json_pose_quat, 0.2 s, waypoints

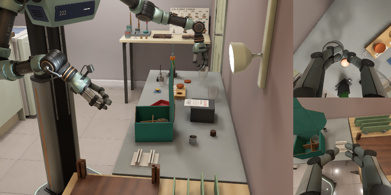R 499 -219 1042, 70 37 -62, 47 -88 0, 13, tips 0 -16 145, 12 15 146, -12 15 147. L 405 677 919, 16 -5 -99, -33 -94 0, 2, tips 0 10 145, 12 -9 147, -12 -9 146. Base. Camera 1262 -979 1521, -56 73 -40, 80 60 -1
{"right": {"position": [0.499, -0.219, 1.042], "rotation": [0.105, -0.873, -0.216, -0.425], "gripper": 0.013, "thumb": [0.000, -0.016, 0.145], "index": [0.012, 0.015, 0.146], "middle": [-0.012, 0.015, 0.147]}, "left": {"position": [0.405, 0.677, 0.919], "rotation": [0.012, 0.982, -0.169, 0.085], "gripper": 0.002, "thumb": [0.000, 0.010, 0.145], "index": [0.012, -0.009, 0.147], "middle": [-0.012, -0.009, 0.146]}, "base": [0.000, 0.000, 0.000]}

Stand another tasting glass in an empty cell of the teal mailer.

{"right": {"position": [0.498, -0.220, 1.042], "thumb": [0.000, -0.015, 0.146], "index": [0.012, 0.015, 0.147]}, "left": {"position": [0.416, 0.632, 0.945], "rotation": [0.028, 0.982, -0.179, 0.063], "gripper": 0.000, "thumb": [0.000, -0.005, 0.138], "index": [0.012, 0.002, 0.141], "middle": [-0.012, 0.002, 0.141]}}
